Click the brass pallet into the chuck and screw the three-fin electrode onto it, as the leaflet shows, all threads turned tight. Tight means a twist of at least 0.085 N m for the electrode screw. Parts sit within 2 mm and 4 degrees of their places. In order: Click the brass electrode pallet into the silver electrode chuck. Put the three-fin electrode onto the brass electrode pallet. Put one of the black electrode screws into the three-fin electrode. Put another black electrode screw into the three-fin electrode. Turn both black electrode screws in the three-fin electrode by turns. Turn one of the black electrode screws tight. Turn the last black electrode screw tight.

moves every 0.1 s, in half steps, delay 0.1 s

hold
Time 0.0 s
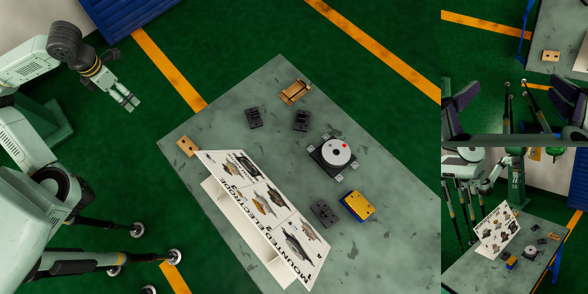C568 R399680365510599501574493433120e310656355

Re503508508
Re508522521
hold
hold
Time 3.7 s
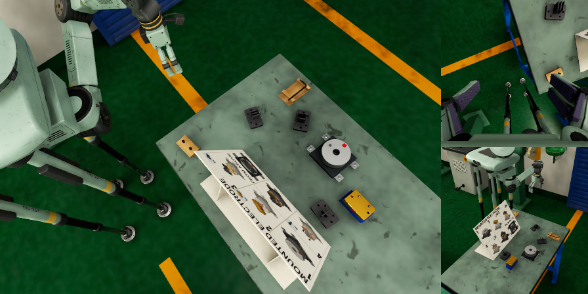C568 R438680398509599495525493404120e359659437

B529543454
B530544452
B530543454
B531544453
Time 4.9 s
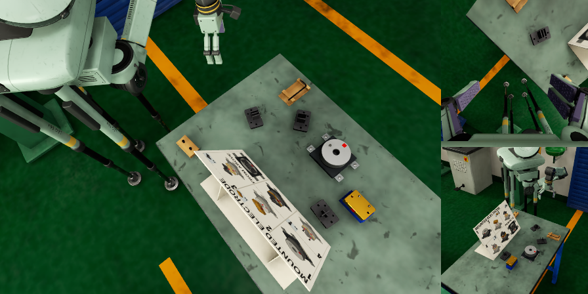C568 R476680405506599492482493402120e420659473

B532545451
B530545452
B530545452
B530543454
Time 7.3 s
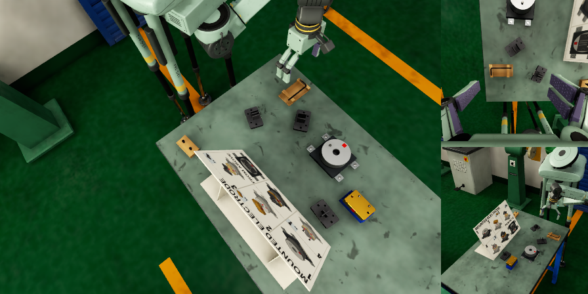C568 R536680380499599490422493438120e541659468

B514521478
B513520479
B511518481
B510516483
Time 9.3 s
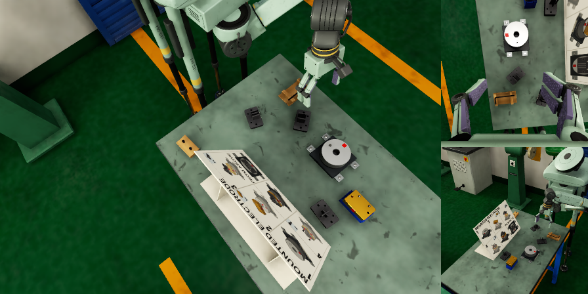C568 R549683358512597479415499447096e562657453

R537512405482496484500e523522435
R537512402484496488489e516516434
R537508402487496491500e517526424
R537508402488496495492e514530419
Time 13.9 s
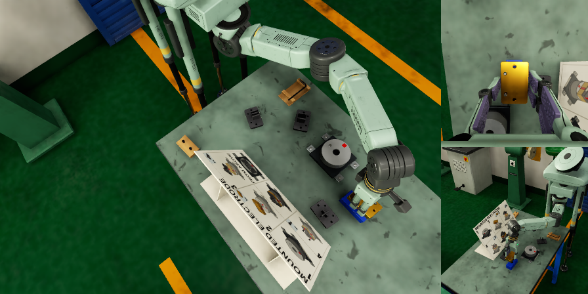C568 R576710285512598484420500440050e554674380

hold
hold
R497494506499508499500
R498492509498516496500
R496490513498524493500
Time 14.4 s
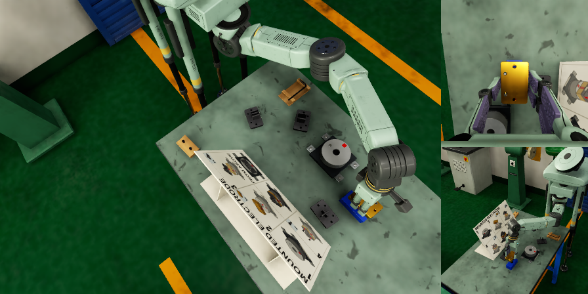C568 R576709285512598484419500441050e554674381

R495488514498530490500
R495488517498534490500
R497488519500536492500
R495490517501536490500
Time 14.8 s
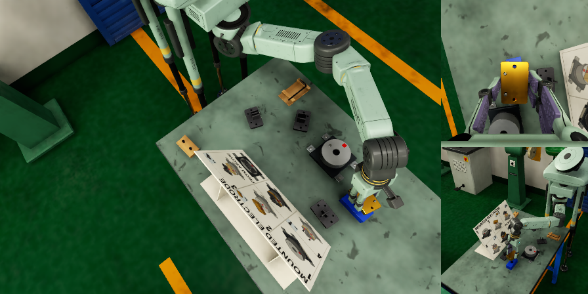C568 R575708288515597480408506460050e558673387

R495490517499536489500
R495490517501536487500
R497488519502534489500
R495488517502534489500
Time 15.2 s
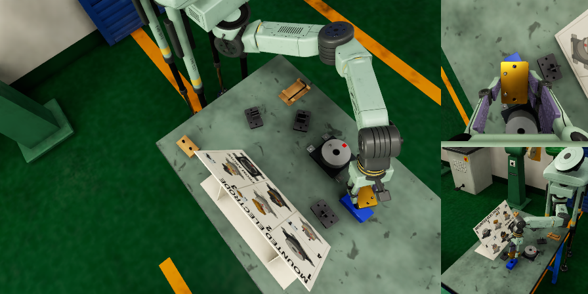C568 R575707292517596476402514487050e562673394

R494490519502536489500
R494490519504536490500e511506521
R497490519505534488500
R495492517505534488500
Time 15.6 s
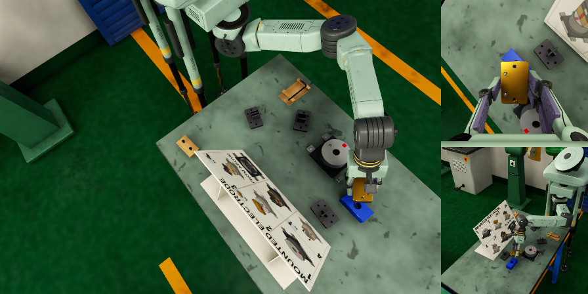C568 R574706295518595473403522514050e564673399

R495492517505536488500
R494490519505536488500
R494490519505534488500
R494490519507534490500
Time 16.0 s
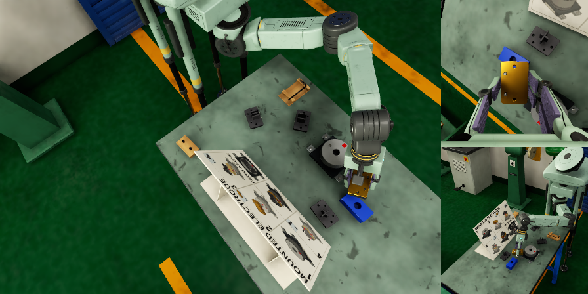C568 R573706299519594472413529539050e566673403

R495490517507536490500
R497490519507534490500
R497492519508534488500
R495492517509534490500
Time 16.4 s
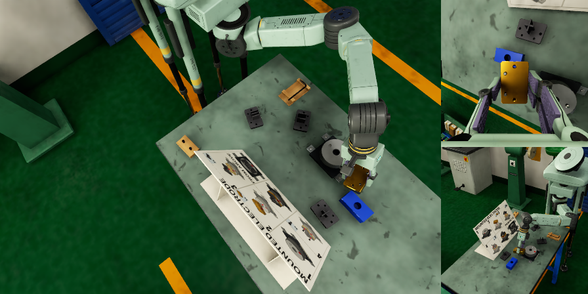C568 R572705303519594471429533562050e567673407

R494492519508536491500
R495492520508536491500
R495492520508534491500
R494492519511534491500
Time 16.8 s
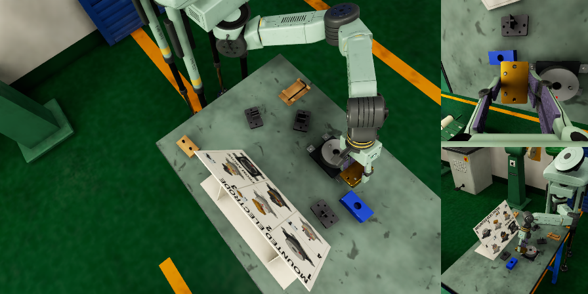C568 R571704307518594473451533581050e568672410

R495492517512534492500
R495492517511536494500
R495494517510536495500
R494494519511534497500
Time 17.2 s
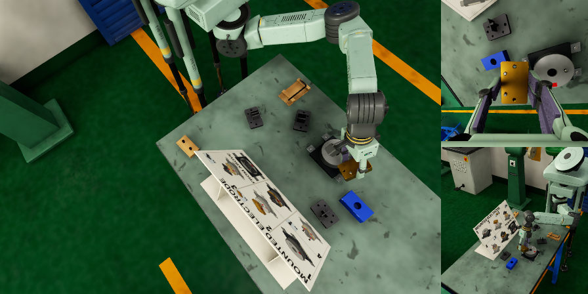C568 R570704310517596476476528593050e568672411

R494494519512534495500
R495494517513534498500
R495496517513534498500
R495496517514536499500
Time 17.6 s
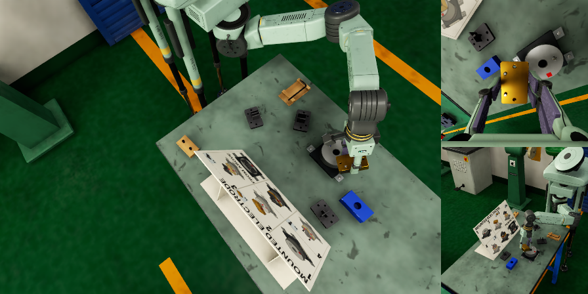C568 R569704314513597481502519598050e568672412

R494496519513536501500
R494496519513534504500
R495498517513532504500
R495498517514534505500
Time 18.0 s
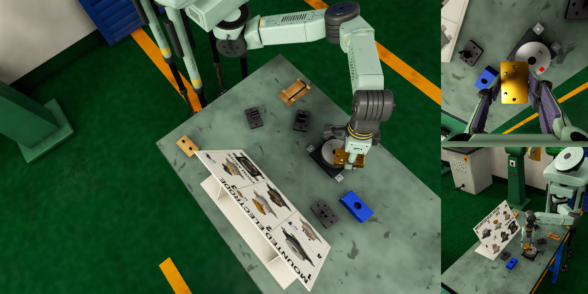C568 R568704318508599488528510596050e568672411

R495498517516534506500e494494489
R495498517515534508500e491484495
R494498516513532509500e493488493
R495498517513532509500
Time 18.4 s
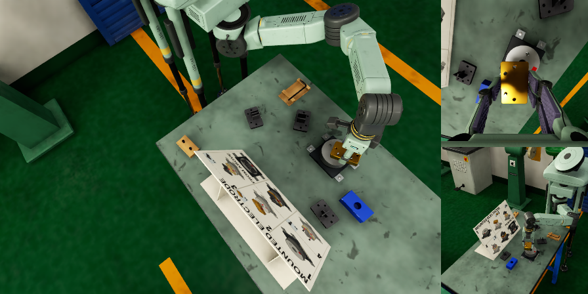C568 R567705321501600498552501586050e567672409

R495500517515532511500e494496486
R495502517515532513500e491488489
R495498514512530514500e492492488
R498498511509524511500e495500490
